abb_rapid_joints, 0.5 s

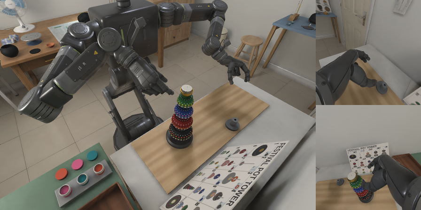R joints 68 49 -45 136 53 -86 109, 428 -97 1154, 25 67 -70, 94 -35 0, 33, tips 15 14 124, 15 80 125, 6 43 74, -10 41 65, -22 40 57. L joints 82 75 -100 131 16 -75 157, 477 337 997, 69 -29 -67, -39 -92 0, 70, tips 15 -4 125, 24 -89 126, 6 -89 126, -10 -40 66, -21 -39 59. Torso joints 325. Base. Camera 749 -382 1515, -55 41 -73, 61 79 -1
T_ROB_R: MoveAbsJ [68.5,48.7,-45.4,136.2,52.8,-85.9,109.5], vmax, fine, tool0;
T_ROB_R: g_MoveTo 32.9;
T_ROB_R: Set_thumb [15.0,13.6,124.0];
T_ROB_R: Set_index [14.6,79.6,125.1];
T_ROB_R: Set_middle [6.4,43.3,73.9];
T_ROB_R: Set_ring [-9.8,40.5,65.1];
T_ROB_R: Set_little [-22.1,40.2,57.4];
T_ROB_L: MoveAbsJ [82.3,75.4,-100.0,130.6,16.2,-74.8,157.0], vmax, fine, tool0;
T_ROB_L: g_MoveTo 70.1;
T_ROB_L: Set_thumb [14.8,-4.2,124.6];
T_ROB_L: Set_index [23.7,-89.1,125.8];
T_ROB_L: Set_middle [6.1,-89.4,125.5];
T_ROB_L: Set_ring [-9.7,-40.2,65.6];
T_ROB_L: Set_little [-21.0,-38.8,59.3];
Set_torso [324.6];
Set_base [0.0,0.0,0.0];

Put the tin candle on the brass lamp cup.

T_ROB_R: MoveAbsJ [64.9,59.5,-39.0,137.5,60.6,-79.8,104.5], vmax, fine, tool0;
T_ROB_R: g_MoveTo 33.1;
T_ROB_R: Set_thumb [15.2,13.5,124.0];
T_ROB_R: Set_index [14.6,79.8,125.1];
T_ROB_R: Set_middle [6.4,43.4,73.6];
T_ROB_R: Set_ring [-9.8,40.4,65.5];
T_ROB_R: Set_little [-21.4,39.2,58.9];
T_ROB_L: MoveAbsJ [82.2,75.3,-100.0,130.5,16.1,-74.8,157.1], vmax, fine, tool0;
T_ROB_L: Set_thumb [15.0,-4.4,124.6];
T_ROB_L: Set_index [23.7,-89.3,125.8];
T_ROB_L: Set_middle [6.5,-90.0,125.5];
T_ROB_L: Set_ring [-9.8,-40.2,65.8];
T_ROB_L: Set_little [-21.3,-39.5,58.6];
Set_base [-0.1,0.0,0.0];
